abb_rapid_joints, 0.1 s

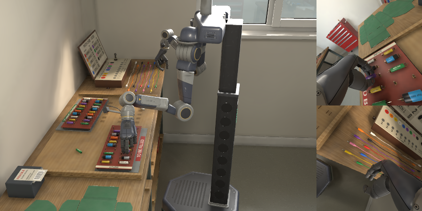R joints 71 26 -42 108 26 -115 -16, 343 -378 134, -43 0 -90, 90 0 -43, 20, tips 15 30 124, 24 64 125, 6 64 125, -10 40 66, -21 39 59. L joints 68 15 -34 94 -30 -94 68, 309 546 65, -2 6 -100, 31 -95 -6, 9, tips 15 -35 124, 24 -58 126, 7 -60 126, -10 -41 60, -22 -41 55. Torso joints 682. Base. Camera -183 1812 965, 23 -87 -44, -97 -25 -1
T_ROB_R: MoveAbsJ [71.0,26.4,-42.3,108.4,26.1,-115.2,-16.5], vmax, fine, tool0;
T_ROB_R: g_MoveTo 19.9;
T_ROB_R: Set_thumb [15.4,29.5,124.2];
T_ROB_R: Set_index [23.7,64.4,125.4];
T_ROB_R: Set_middle [6.3,64.4,125.5];
T_ROB_R: Set_ring [-10.2,40.2,65.9];
T_ROB_R: Set_little [-21.2,39.3,59.3];
T_ROB_L: MoveAbsJ [68.5,15.5,-34.5,94.3,-30.1,-93.9,68.3], vmax, fine, tool0;
T_ROB_L: g_MoveTo 9.2;
T_ROB_L: Set_thumb [15.2,-34.8,124.3];
T_ROB_L: Set_index [23.7,-57.7,125.9];
T_ROB_L: Set_middle [6.7,-60.2,126.4];
T_ROB_L: Set_ring [-10.0,-41.5,60.5];
T_ROB_L: Set_little [-21.6,-40.7,54.9];
Set_torso [682.3];
Set_base [0.0,0.0,0.0];

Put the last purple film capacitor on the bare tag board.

T_ROB_R: g_MoveTo 19.8;
T_ROB_R: Set_thumb [15.3,28.7,123.9];
T_ROB_R: Set_index [23.6,64.6,125.4];
T_ROB_R: Set_middle [6.3,65.0,125.8];
T_ROB_R: Set_ring [-10.2,40.2,65.8];
T_ROB_R: Set_little [-20.9,39.3,59.3];
T_ROB_L: MoveAbsJ [68.2,15.2,-34.4,93.1,-30.4,-93.0,69.7], vmax, fine, tool0;
T_ROB_L: g_MoveTo 0.0;
T_ROB_L: Set_thumb [16.2,-40.4,123.0];
T_ROB_L: Set_index [23.1,-54.3,124.6];
T_ROB_L: Set_middle [6.3,-57.4,124.8];
T_ROB_L: Set_ring [-10.1,-41.5,60.5];
T_ROB_L: Set_little [-21.2,-40.7,54.9];
Set_base [-0.1,0.0,0.0];
